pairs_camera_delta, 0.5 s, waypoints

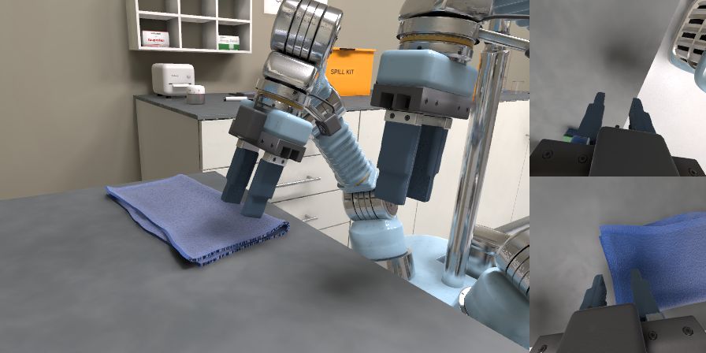R -28 31 488, -35 93 14, -62 -34 71, 36. L 137 11 369, -13 97 20, 77 -2 64, 36. Camera 954, 2 -96 -28

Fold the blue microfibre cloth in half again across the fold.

R: position x=-8 y=+44 z=+15 rotation rx=+1.0 ry=-0.4 rz=-1.2 | L: position x=+0 y=+0 z=+0
